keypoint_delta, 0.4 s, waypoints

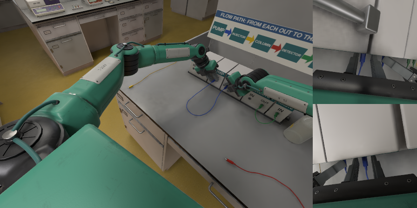R 387 512 573, -2 76 65, 56 55 -62, 28. L 329 510 637, 64 76 -9, 56 -55 -62, 27. Base. Camera 573, 0 75 66, 100 0 0

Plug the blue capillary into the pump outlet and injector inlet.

R502475466503499500503499500 L484487502505497501500502507 B500500500
